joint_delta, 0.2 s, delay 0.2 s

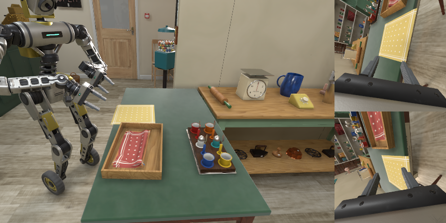R joints 45 45 -73 113 16 -44 -39, 496 -76 121, 69 43 -58, -49 -31 -82, 61. L joints 2 31 -55 134 -33 -84 -11, 369 128 119, 84 9 -54, -49 -30 -82, 60. Torso joints 429. Base. Camera 1184 -695 543, -38 80 -46, 89 45 4

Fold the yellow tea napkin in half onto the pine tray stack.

R473486498463467531506500 L487505495457483542534500 B499500500
